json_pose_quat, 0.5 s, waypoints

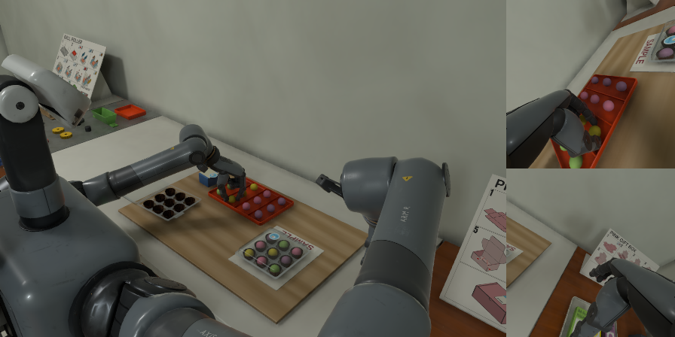R 481 -326 242, -1 0 -100, 99 -13 -1, 96, tips 17 -13 122, 29 106 123, 6 107 125, -18 107 121. L 624 256 36, -1 0 -100, -91 42 1, 8, tips 17 -28 124, 25 -61 125, 6 -44 75, -13 -40 67. Camera -87 -590 750, 60 63 -49, 72 -69 -1
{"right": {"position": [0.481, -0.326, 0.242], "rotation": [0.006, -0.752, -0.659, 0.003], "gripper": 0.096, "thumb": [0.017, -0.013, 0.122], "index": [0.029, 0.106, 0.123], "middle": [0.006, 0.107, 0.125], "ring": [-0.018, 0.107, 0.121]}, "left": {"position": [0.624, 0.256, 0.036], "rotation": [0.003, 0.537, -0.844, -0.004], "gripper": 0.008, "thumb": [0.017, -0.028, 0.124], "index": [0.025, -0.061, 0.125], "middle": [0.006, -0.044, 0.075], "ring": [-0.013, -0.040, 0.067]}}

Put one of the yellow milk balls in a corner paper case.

{"left": {"position": [0.621, 0.262, 0.052], "rotation": [0.003, 0.537, -0.843, -0.004], "gripper": 0.000, "thumb": [0.018, -0.031, 0.123], "index": [0.025, -0.058, 0.124], "middle": [0.006, -0.044, 0.072], "ring": [-0.013, -0.040, 0.064]}}
